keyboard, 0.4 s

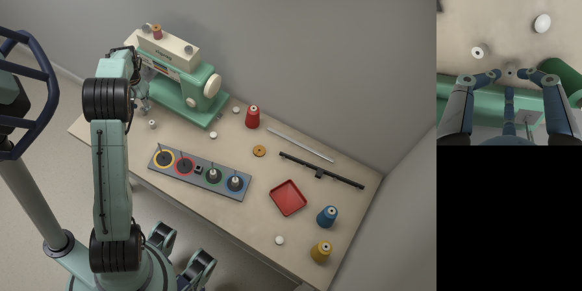R -313 1173 773, 1 100 0, -63 1 78, 33, tips 0 -24 146, 21 12 146, -22 12 146. Base. Camera 1230, -3 89 46, 100 3 0

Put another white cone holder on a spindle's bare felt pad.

> a1 f24 s1 x6 thumb 0 -1 1 index 1 0 1 middle 0 1 1
